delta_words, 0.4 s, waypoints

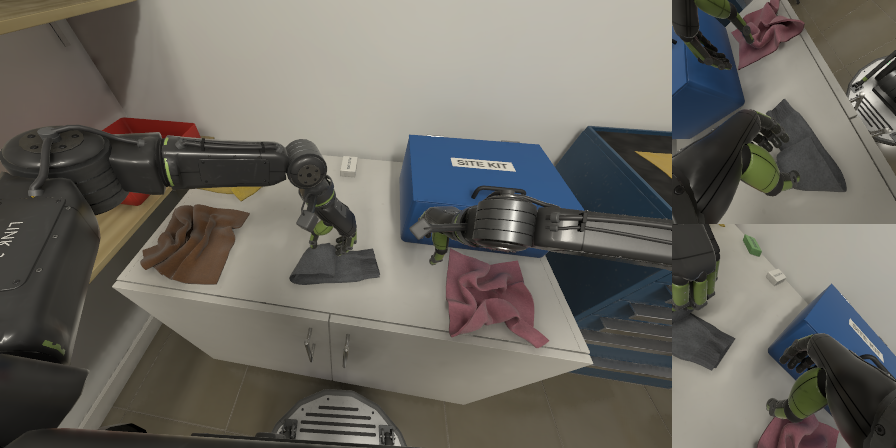R 202 449 328, 0 100 1, -6 -1 100, 54, tips 15 12 124, 21 81 125, 4 82 125, -13 82 122, -28 84 110. L -21 472 342, -34 94 1, -94 -34 -2, 43, tips 14 -18 125, 21 -76 125, 4 -76 125, -13 -76 122, -28 -79 110. Base. Head 3 49. Camera 573, 0 75 66, 100 0 0

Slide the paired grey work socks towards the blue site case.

R right 0 open 1t500500500i500500500m500500500r500500500l500500500 L left 44 down 2 near 5 tipnear 1 cw 7 tipright 24 open 6t501504500i500497500m500497500r500496500l500496500 E500500
